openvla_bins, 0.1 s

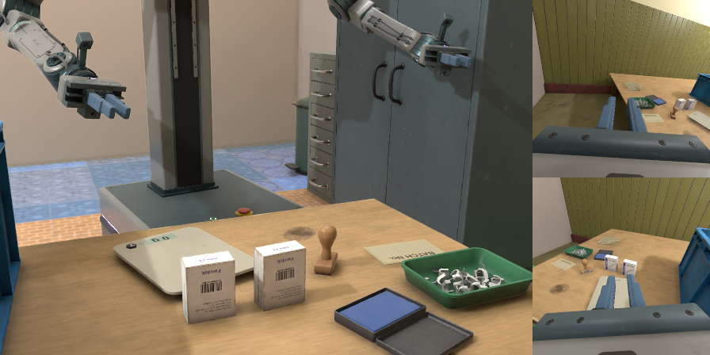R -261 -116 954, 66 43 -62, -70 5 -71, 18. L 452 -267 1262, 10 34 -94, -99 -4 -12, 18. Camera 390, 0 -96 -27

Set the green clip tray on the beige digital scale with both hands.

144 129 119 128 140 129 42 124 131 119 122 138 126 42
